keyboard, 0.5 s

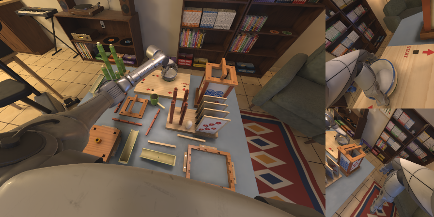R 514 184 246, 0 100 0, 3 0 100, 104, tips 9 -10 133, 25 112 135, 6 113 135, -11 113 131. L 52 538 691, 4 100 5, -77 6 -64, 104, tips 9 11 131, 25 -118 131, 7 -116 135, -11 -114 131. Base. Head 12 55. Camera 599, 0 82 57, 100 0 0

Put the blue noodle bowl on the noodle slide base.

L> d1 thumb 2 8 -3 index 0 -7 -3 middle 0 -7 -3 ring 0 -6 -3
